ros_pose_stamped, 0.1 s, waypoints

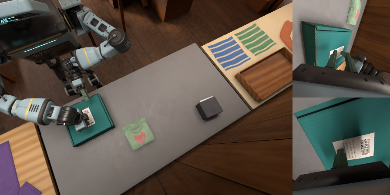R 610 10 87, 5 6 -100, -100 2 -5, 0. L 488 79 142, 83 -5 -55, 55 -2 83, 27. Base. Camera 895 232 956, -28 18 -94, 48 88 2
right_pose: {position: {x: 0.6100, y: 0.0102, z: 0.0875}, orientation: {x: -0.700, y: 0.713, z: 0.003, w: 0.039}}
right_gripper: {position: 0.0000}
left_pose: {position: {x: 0.4877, y: 0.0785, z: 0.1419}, orientation: {x: 0.638, y: 0.607, z: 0.321, w: 0.347}}
left_gripper: {position: 0.0265}
base: {forward: 0.0000, left: 0.0000, turn_left: 0.000}

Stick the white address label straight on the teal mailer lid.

right_pose: {position: {x: 0.6100, y: 0.0102, z: 0.0836}, orientation: {x: -0.698, y: 0.715, z: 0.007, w: 0.038}}
right_gripper: {position: 0.0016}
left_pose: {position: {x: 0.4928, y: 0.1107, z: 0.1480}, orientation: {x: 0.651, y: 0.610, z: 0.304, w: 0.335}}
left_gripper: {position: 0.0305}
base: {forward: -0.0003, left: -0.0005, turn_left: 0.000}
